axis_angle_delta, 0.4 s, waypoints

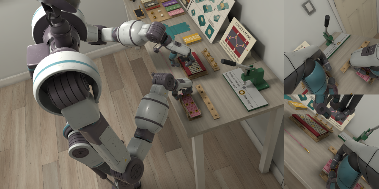R 502 65 31, 1 4 -100, 97 25 2, 2, tips 24 38 133, 28 67 135, 9 55 84. L 543 170 149, 0 -1 -100, -94 34 0, 11, tips 25 -36 134, 26 -80 136, 9 -55 93. Base. Camera 189 -1028 1293, 6 69 -72, 95 -26 -17

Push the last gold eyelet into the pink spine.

right position: 0.0 0.0 0.1; rotation: 0.97 0.22 0.00 4.8; gripper: 0.0; thumb: 0.1 0.3 -0.2; index: 0.1 -0.3 -0.2; middle: 0.0 0.0 0.0
left position: 0.0 0.0 0.0; gripper: 1.2; thumb: 0.0 0.0 0.0; index: 0.0 0.0 0.0; middle: 0.0 0.0 0.0
base: 0.0 0.0 0.0
